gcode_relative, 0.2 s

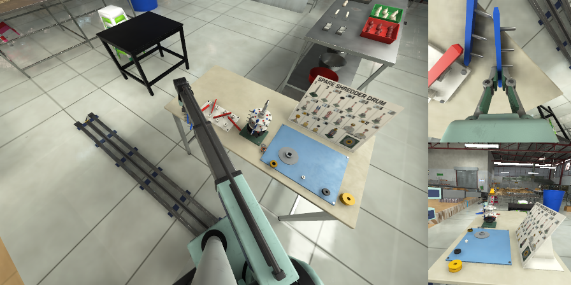R 189 908 9, 0 0 -100, -91 42 0, 7. Base. Camera -10 226 783, 26 42 -87, 85 -53 0

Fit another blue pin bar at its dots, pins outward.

G91 G1 X2.7 Y-5.0 Z19.3 A0.0 B0.0 C-1.5 S0.2
